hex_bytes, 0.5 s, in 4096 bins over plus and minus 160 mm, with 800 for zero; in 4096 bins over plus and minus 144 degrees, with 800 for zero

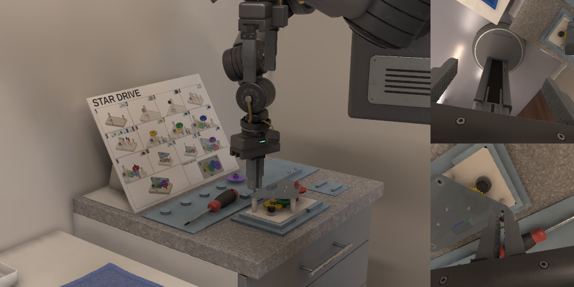R 89 508 1379, 0 100 0, -81 0 -59, 7. L 80 199 1131, 0 100 0, 37 0 93, 110. Camera 593, 0 29 96, 100 0 0

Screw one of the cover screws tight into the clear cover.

80980C891800800800FFF800800800800800800000
